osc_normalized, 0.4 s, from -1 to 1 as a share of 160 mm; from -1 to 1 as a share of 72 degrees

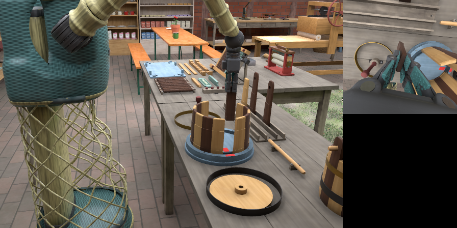R 775 -162 224, 0 1 -100, -12 -99 -1, 13. Base. Camera 329 -1619 666, 10 93 -36, 99 -11 1

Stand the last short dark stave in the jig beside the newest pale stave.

[-0.139, -0.445, 0.011, -0.004, 0.000, -0.343, 1.00, 0.000, 0.000, 0.000]
